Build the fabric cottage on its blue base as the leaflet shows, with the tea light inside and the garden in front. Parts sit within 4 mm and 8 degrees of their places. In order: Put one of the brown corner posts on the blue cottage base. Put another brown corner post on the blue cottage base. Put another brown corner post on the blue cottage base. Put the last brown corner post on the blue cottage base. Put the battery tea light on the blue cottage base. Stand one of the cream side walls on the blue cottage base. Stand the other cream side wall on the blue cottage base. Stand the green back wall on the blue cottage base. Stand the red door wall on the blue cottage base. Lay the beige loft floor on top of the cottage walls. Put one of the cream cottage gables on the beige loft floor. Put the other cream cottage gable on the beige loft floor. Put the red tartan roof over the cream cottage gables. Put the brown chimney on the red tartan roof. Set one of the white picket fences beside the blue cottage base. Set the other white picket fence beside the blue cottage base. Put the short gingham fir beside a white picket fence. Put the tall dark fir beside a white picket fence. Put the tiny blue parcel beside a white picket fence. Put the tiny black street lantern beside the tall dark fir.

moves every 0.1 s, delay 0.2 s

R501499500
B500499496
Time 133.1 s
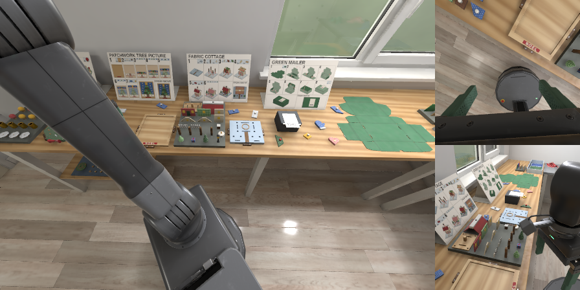C553 R390614361500600500583500555110e445511301

B500496486
B500492473
R501500500 B501489461
B501486450
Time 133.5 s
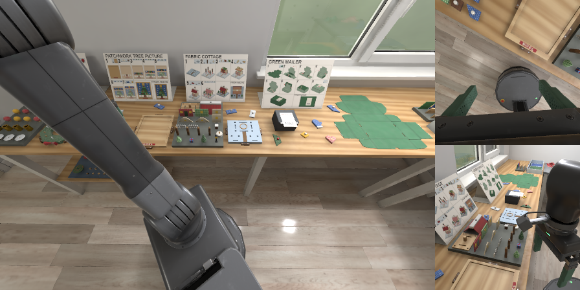C553 R390614361500600500583500555110e444511300

B500483441
B500481433
B500480428
B500479427
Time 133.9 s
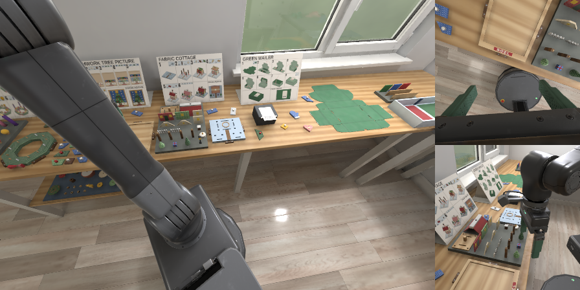C553 R390614361500600500583500555110e443511299

B500479428
B500480430
R501499499 B500482436
B501485444
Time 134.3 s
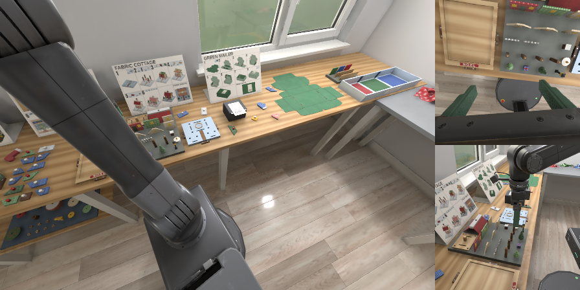C553 R390614361500600500583500555110e443511299

B501488454
B500490466
B500494478
hold
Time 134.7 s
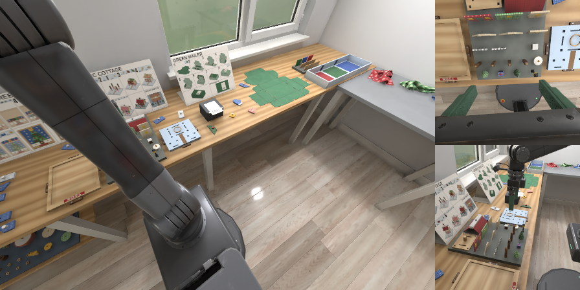C553 R390614361500600500583500555110e444511300

hold
hold
hold
hold
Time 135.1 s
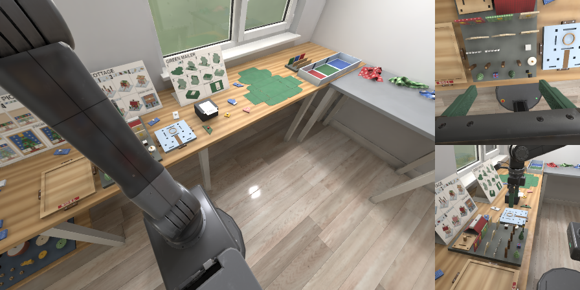C553 R390614361500600500583500555110e445511301

R508509502500500500460
R515520504500500500460
R519530505500500500460
R520537506
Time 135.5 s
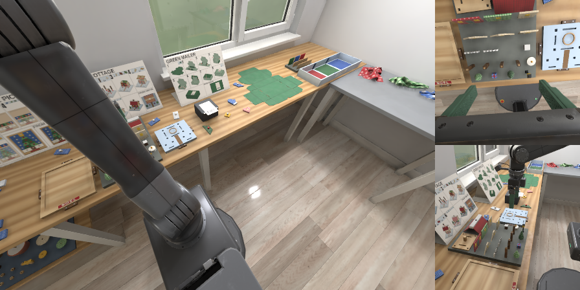C553 R393618362500600500583500555110e444511302

R518540505500500500460
R515538504500500500460
R510530503501500500466
R506521501
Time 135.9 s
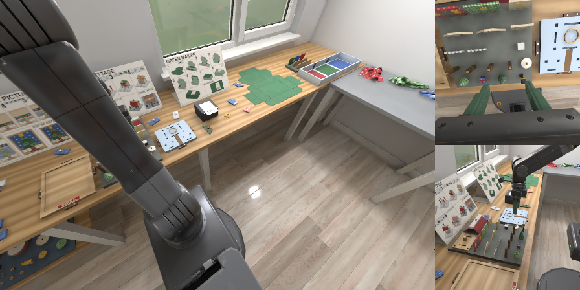C553 R400633364500600499583500555051e441513307

R503511499
hold
R501499500
hold
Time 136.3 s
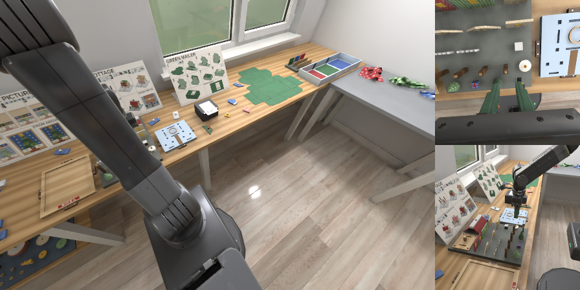C553 R402642365500600500583500555028e437516311

hold
hold
R501499499
hold
R501499499
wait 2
R498512501
R495525502
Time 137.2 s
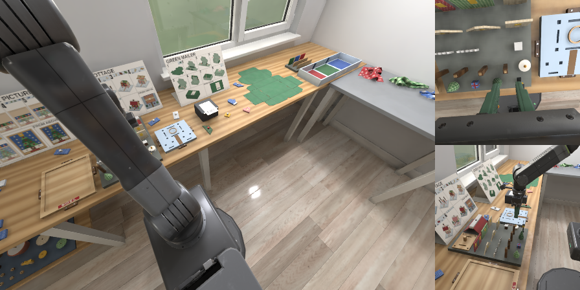C553 R402641365500600500583500555028e437516311

R495531502
R498530501
R500527500
R500523500
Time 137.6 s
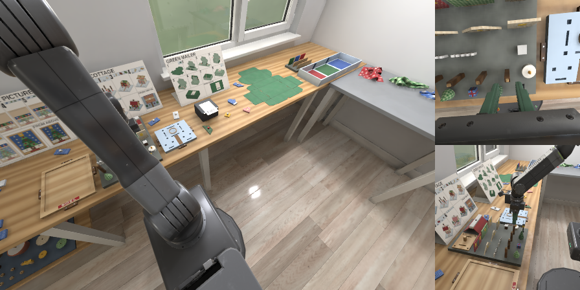C553 R400652366500600500583500555028e431519316

R500518500
R501514499
R501508499
hold
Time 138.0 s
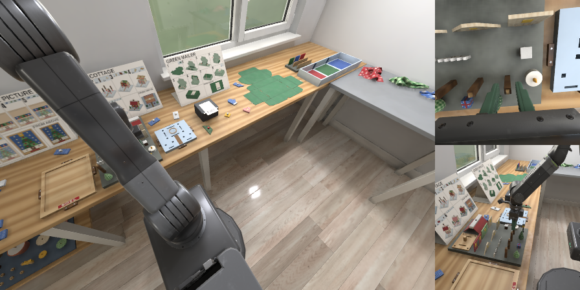C553 R400662366500600500583500555028e425525322

hold
R501499499500500500480
hold
hold
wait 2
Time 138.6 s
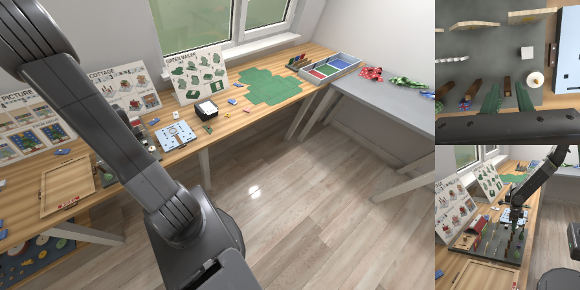C553 R400663366500600500583500555028e424526323

hold
R501498500
R501492500
R502484502500500501490
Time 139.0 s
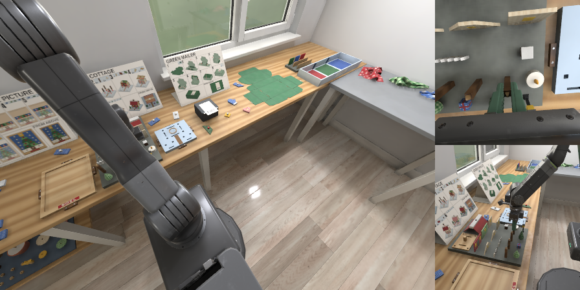C553 R400663366500600500583500555011e424526323

R509479511
R517478523
R524484534
R528490540
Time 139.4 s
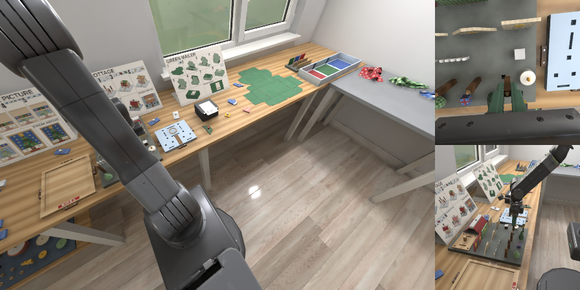C553 R404655371499600500583501555011e430522322

R529495542
R530498542
R530500541
R529501541
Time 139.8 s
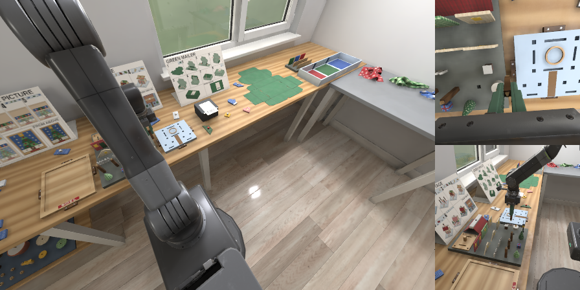C553 R416652390499600500583501555011e436524332

R529503542
R529504541
R528507541
R527509539
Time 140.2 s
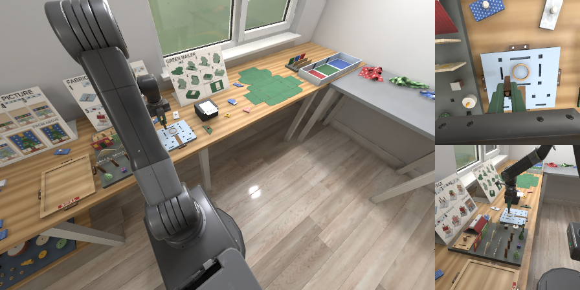C553 R429654408499600499583501555011e441530343

R521512529
R514512518
R506507508
hold
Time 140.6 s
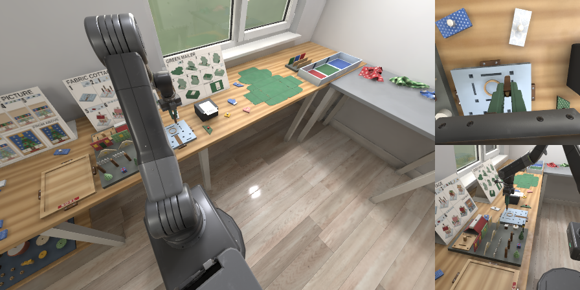C553 R437658421499600499583501555011e444537352

hold
hold
R500499499
hold
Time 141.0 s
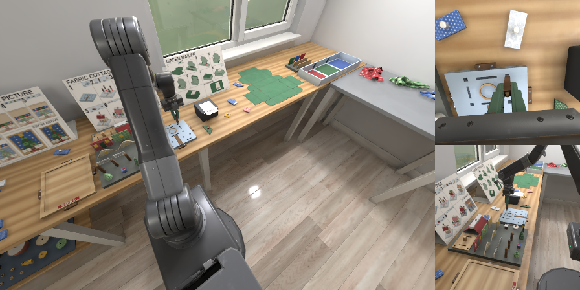C553 R439660423500600500583500555011e445538354

R500500499
R500503500
R499505500
R499505499
R500505499
R500506500
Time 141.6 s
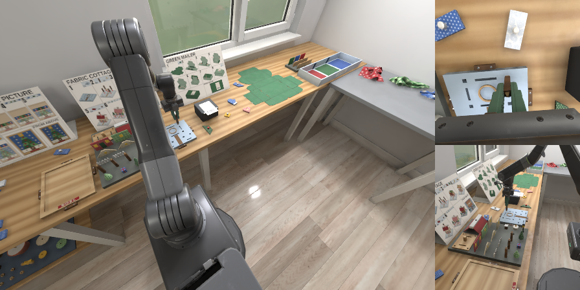C553 R438661423500600500583500555011e445539355

R500505500
hold
hold
R500500499500500500511
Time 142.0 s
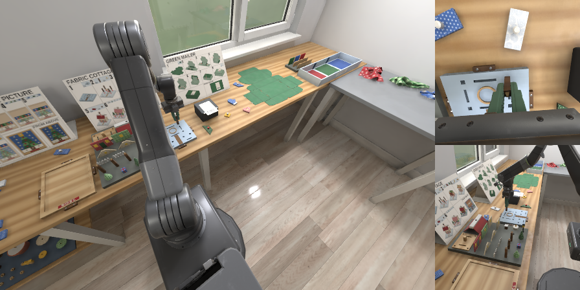C553 R438663423500600500583500555011e444541356

hold
hold
hold
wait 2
R500490499
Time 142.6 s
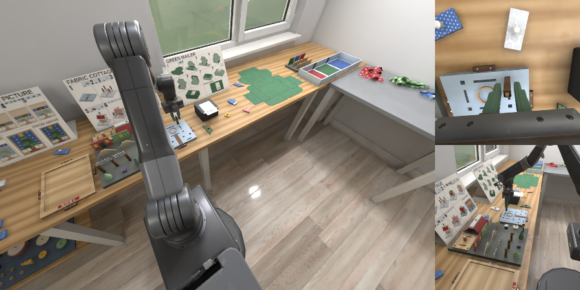C553 R438664423500600500583500555022e444541356

R500475499
R494468490
R482473476
R473481465500500500506
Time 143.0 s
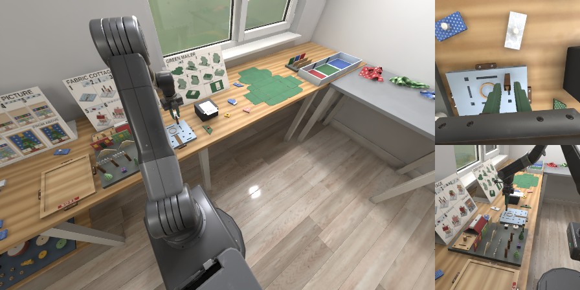C553 R438657423499600500583500555022e445538354

R469488460
R469493459
R469495459
R468496459
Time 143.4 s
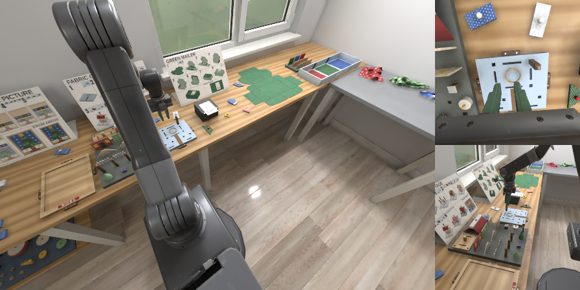C553 R425649405500600500583500555023e440528339

R468497459
R469498459
R469499458500499500500
R468500459
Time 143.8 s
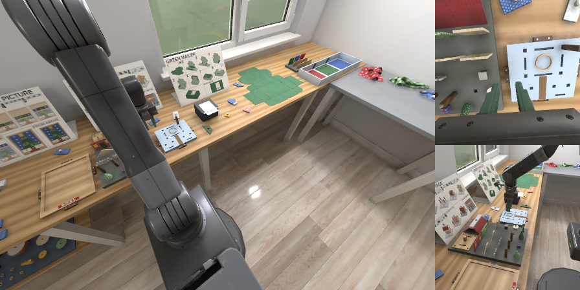C553 R411648387500600500583500555028e435523328

R468500459
R469502459
R470505459
R474507466
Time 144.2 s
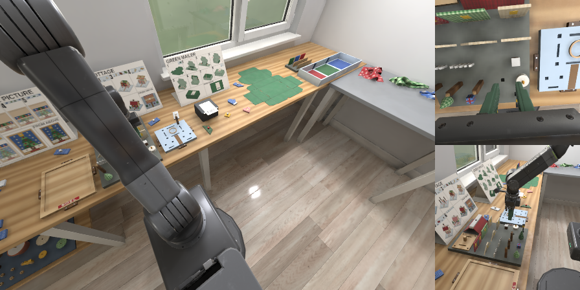C553 R396649369500600501583499556028e430521317

R481509475
R490508485
R497504494
hold
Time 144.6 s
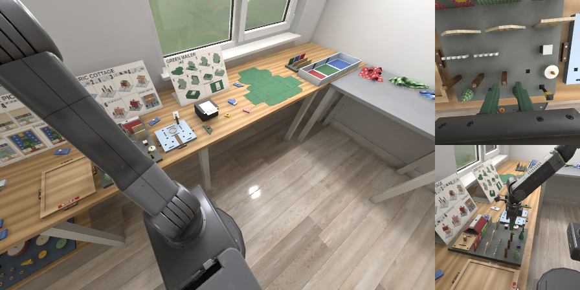C553 R388652358500600501583499556028e425521313

R501499500
hold
R500505499
R500517499
R500523499500501500500
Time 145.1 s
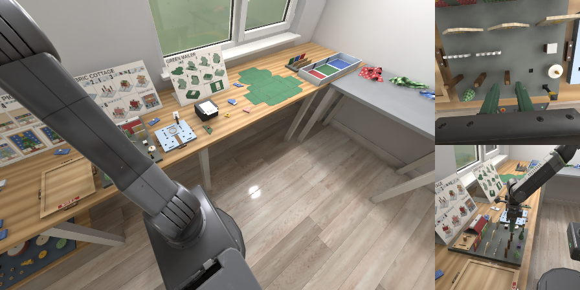C553 R388653357500600500583500556028e424521313

R501522500
R501515500
R501507500
hold
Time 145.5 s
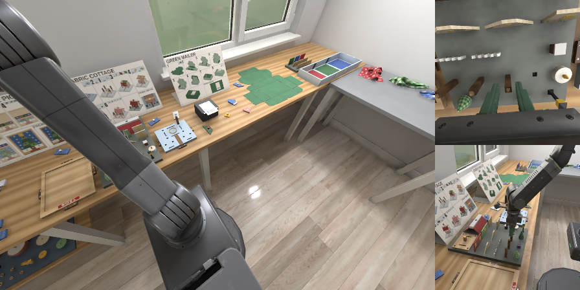C553 R387662357500600500583500555028e419526316

hold
R501499499500500500480
hold
hold
hold
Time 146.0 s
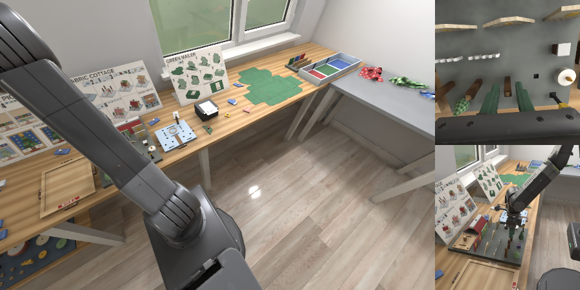C553 R387663357500600500583500555028e417527317

hold
hold
hold
hold
